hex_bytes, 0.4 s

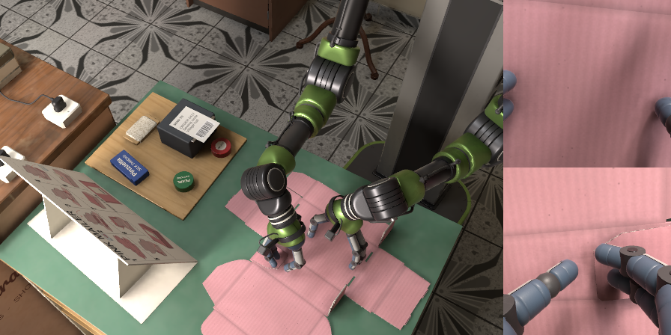R 27 1156 497, -8 97 -21, -78 8 62, 18, tips 0 -16 145, 12 15 147, -12 23 148. L 151 1170 541, -15 96 -22, -78 2 62, 109, tips 0 63 145, 12 -62 147, -12 -65 145. Base. Camera 1989, -3 83 55, 100 4 0

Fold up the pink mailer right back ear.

83A8356FB97E803829E428008008008008008008007A57ED800800800800800800261800800800800800800800800800800800800
